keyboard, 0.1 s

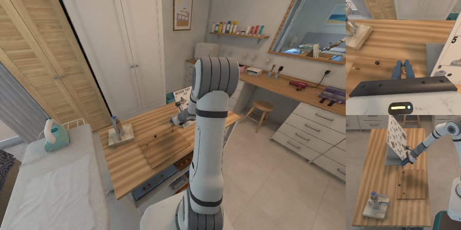R -5 564 617, -51 70 50, 70 1 71, 10. Base. Camera 683, 0 64 77, 100 0 0

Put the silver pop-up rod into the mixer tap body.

> a20 r7 w2 q4 x10
